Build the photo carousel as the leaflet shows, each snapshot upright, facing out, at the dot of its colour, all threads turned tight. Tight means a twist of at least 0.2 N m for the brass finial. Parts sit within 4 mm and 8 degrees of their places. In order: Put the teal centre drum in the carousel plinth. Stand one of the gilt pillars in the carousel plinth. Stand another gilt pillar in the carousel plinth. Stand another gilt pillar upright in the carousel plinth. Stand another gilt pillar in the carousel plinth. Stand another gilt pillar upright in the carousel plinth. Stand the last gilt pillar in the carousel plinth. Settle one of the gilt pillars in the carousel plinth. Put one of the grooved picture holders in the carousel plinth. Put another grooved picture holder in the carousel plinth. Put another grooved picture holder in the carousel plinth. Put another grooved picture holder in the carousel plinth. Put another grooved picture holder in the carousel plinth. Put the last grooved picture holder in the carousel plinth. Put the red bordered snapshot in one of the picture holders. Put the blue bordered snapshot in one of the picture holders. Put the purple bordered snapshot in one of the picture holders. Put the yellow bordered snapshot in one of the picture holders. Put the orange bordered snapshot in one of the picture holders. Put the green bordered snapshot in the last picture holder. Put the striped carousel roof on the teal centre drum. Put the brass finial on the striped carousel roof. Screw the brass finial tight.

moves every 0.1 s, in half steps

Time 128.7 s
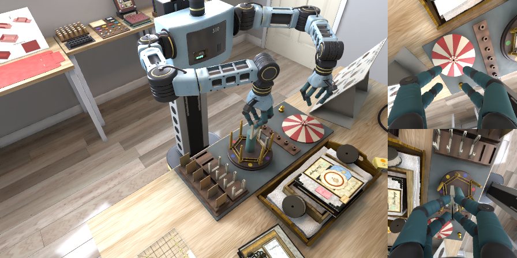C545 R547655412499600501424499565004t518490631i519510631m481510631r481490631e469606408 L613669454500600500401500483036t519526631i519474631m481474631r481526631e616616531

R579520506499488498500
R561552503499490498500
R536588503
R516610500
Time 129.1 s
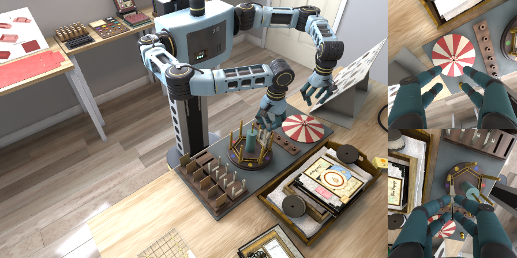C545 R558664413499600501421499561004t518490631i519510631m481510631r481490631e481609413 L613669454500600500401500483036t519526631i519474631m481474631r481526631e616616531

R502622500
R496620499
R494600500
R494576500
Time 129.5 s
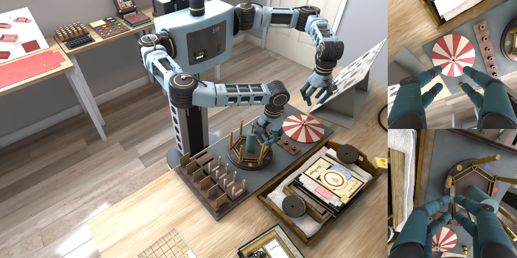C545 R558683413500600500421499561004t518490631i519510631m481510631r481490631e482618414 L613669454500600500401500483036t519526631i519474631m481474631r481526631e616616531

R496544499
hold
hold
hold
hold
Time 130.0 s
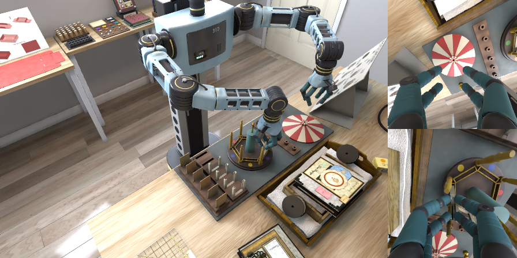C545 R558687413500600500421500561004t518490631i519510631m481510631r481490631e482621414 L613669454500600500401500483036t519526631i519474631m481474631r481526631e616616531

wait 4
R494498500i500491496m500493497
hold
hold
hold
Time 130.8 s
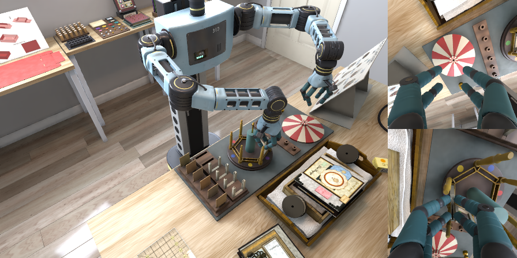C545 R558687413500600500421500561004t518490631i519510631m481510631r481490631e481621414 L613669454500600500401500483036t519526631i519474631m481474631r481526631e616616531

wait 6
R498500501
R496502501
R496506499
R498508500501500502500
R500510500
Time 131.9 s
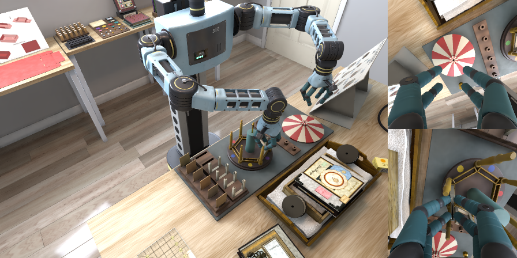C545 R558688413499600501421499561004t518490631i519510631m481510631r481490631e482621414 L613669454500600500401500483036t519526631i519474631m481474631r481526631e616616531

R500512500501500502500
R498514500501500502500
R498512500
R498508500
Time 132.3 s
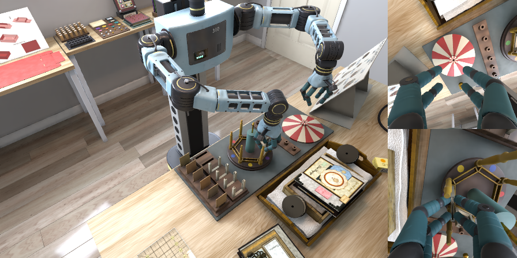C545 R558690412498600501421498561004t518490631i519510631m481510631r481490631e483622415 L613669454500600500401500483036t519526631i519474631m481474631r481526631e616616531

hold
hold
hold
Rt500502499i500496498m500497499r500504498
R498504501502500500500t500501500i500500501m500501500r500499500
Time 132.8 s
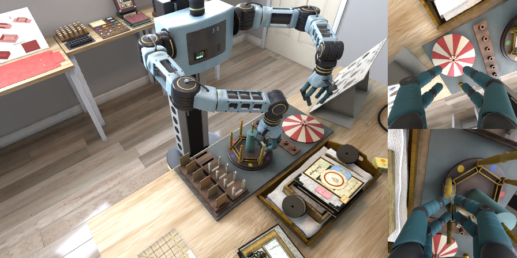C545 R558690412498600501421498561004t518490631i519510630m481510631r481490631e483622415 L613669454500600500401500483036t519526631i519474631m481474631r481526631e616616531

Rt500498500i500502500m500502500r500498500
Rt500497500i500502500m500502500r500497500
Rr500498500
Rm500501500
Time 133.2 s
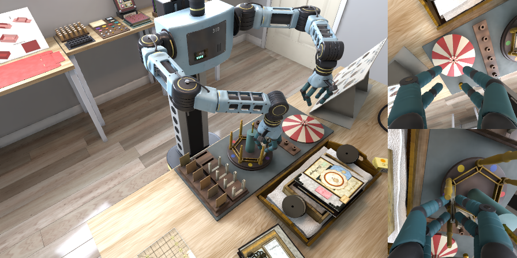C545 R558691412498600502421497561009t518487631i519512631m481512631r481488631e484623415 L613669454500600500401500483036t519526631i519474631m481474631r481526631e616616531

Ri500501500m500501500r500499500
Rm500501500
R496500499t500499500m500501500r500499500
Ri500501500m500501500
hold
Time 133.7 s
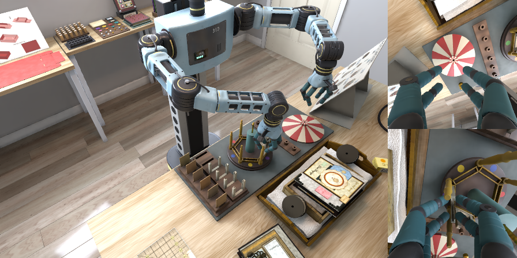C545 R558691412498600502421497561011t518486631i519513631m481513631r481487631e483623415 L613669454500600500401500483036t519526631i519474631m481474631r481526631e616616531

hold
R498478501
R498456501
R498424501
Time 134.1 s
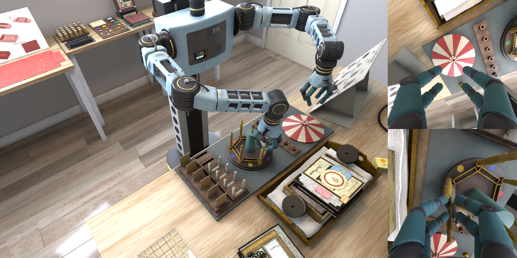C545 R558688412498600502421497561012t518486631i519514631m481514631r481486631e483621415 L613669454500600500401500483036t519526631i519474631m481474631r481526631e616616531

R494406500
R482404497500502500500
R465416493500506500500
R441446487500510500500
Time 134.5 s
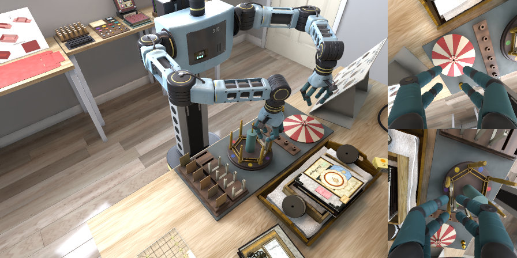C545 R557675412498600502421497561012t518486631i519514631m481514631r481486631e480614412 L613669454500600500401500483036t519526631i519474631m481474631r481526631e616616531

R421472480500512500500
R401502475500516500500
R388520471500518500500
R377532471500518502500
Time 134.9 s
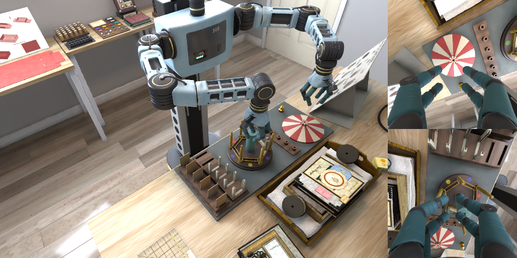C545 R541671408499600501427499568012t518486631i519514631m481514631r481486631e465613407 L613669454500600500401500483036t519526631i519474631m481474631r481526631e616616531

R375536470500518500500
R375540470500518500500
R379546471500520500500e388510502
R389556474500518502500
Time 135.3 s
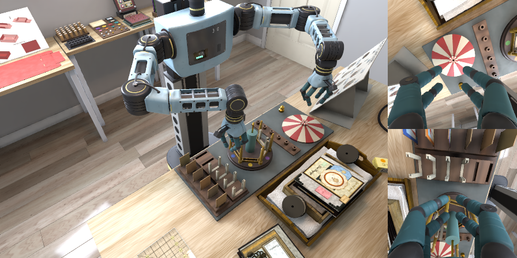C545 R521677403500600500435500576012t518486631i519514631m481514631r481486631e444616405 L613669454500600500401500483036t519526631i519474631m481474631r481526631e616616531

R403560477500516502500
R426556483500512502500
R449544489500508500500
R472528495
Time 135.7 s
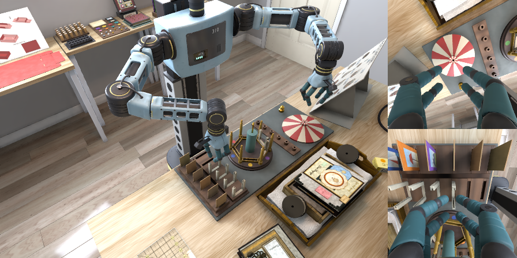C545 R507687399500600500441500581012t518486631i519514631m481514631r481486631e432618407 L613669454500600500401500483036t519526631i519474631m481474631r481526631e616616531

hold
hold
hold
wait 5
R501498502
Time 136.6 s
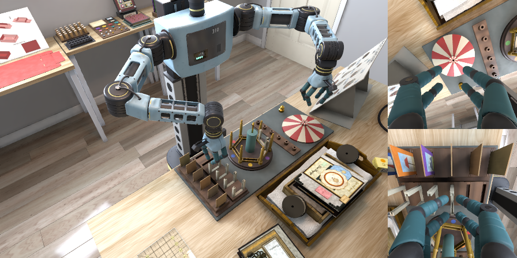C545 R506688399500600500441500581012t518486631i519514631m481514631r481486631e431619408 L613669454500600500401500483036t519526631i519474631m481474631r481526631e616616531

hold
hold
R500500502
hold
hold
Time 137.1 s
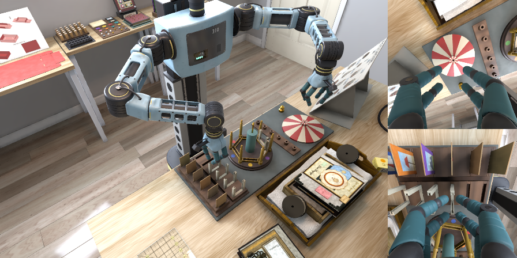C545 R506688399500600500441500581012t518486631i519514631m481514631r481486631e431619408 L613669454500600500401500483036t519526631i519474631m481474631r481526631e616616531

R500510502t500497500i500503500m500503500r500497500
R500522502
R500530502
R500530502
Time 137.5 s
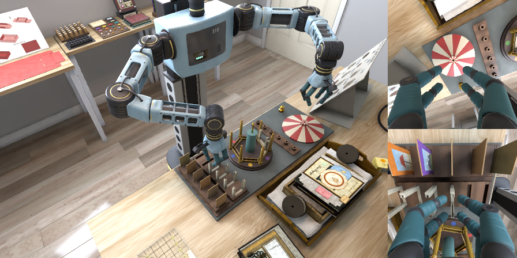C545 R506692399500600500441500581017t518483631i519517631m481516631r481484631e432620408 L613669454500600500401500483036t519526631i519474631m481474631r481526631e616616531

R500520502
Rr500499500
R498502501
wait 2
Rt500504500i500496500m500495500r500504500
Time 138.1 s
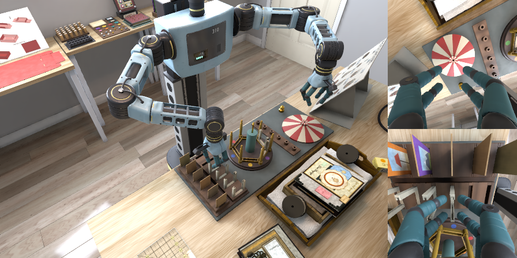C545 R506694399500600500441500581017t518483631i519517631m481517631r481483631e432621408 L613669454500600500401500483036t519526631i519474631m481474631r481526631e616616531

hold
Rt500504500i500496500r500504500
Rt500504500i500496500m500495500r500504500
Rt500504500i500496500m500495500r500504500
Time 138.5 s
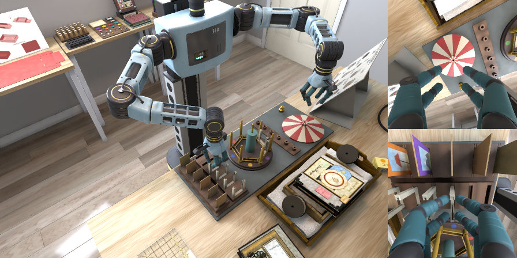C545 R506694399500600500441500581009t518487631i519513631m481512631r481487631e432621408 L613669454500600500401500483036t519526631i519474631m481474631r481526631e616616531

Rt500504500i500496500r500504500
Rt500499500i500495500m500501500r500499500
Rt500502499i500496499m500495498r500504499
Rt500505497i500492496m500490495r500508496
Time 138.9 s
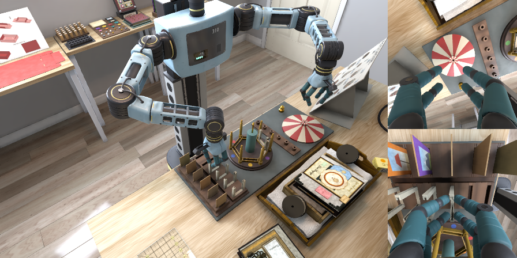C545 R506694399500600500441500581005t518488631i519510631m481511631r481488631e432621408 L613669454500600500401500483036t519526631i519474631m481474631r481526631e616616531

Ri500494496m500491496
Ri500494497
Rm500493497
R500496502t500504499
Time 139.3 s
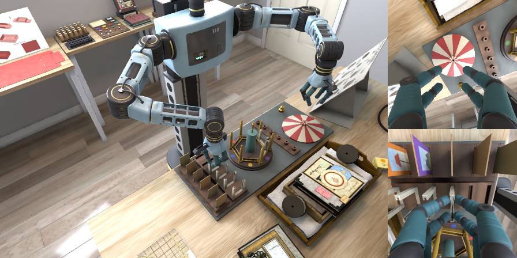C545 R506694399500600500441500581004t518490630i519510630m481509631r481489630e432621408 L613669454500600500401500483036t519526631i519474631m481474631r481526631e616616531

R500490502
R500486502
R498482501
R498484501
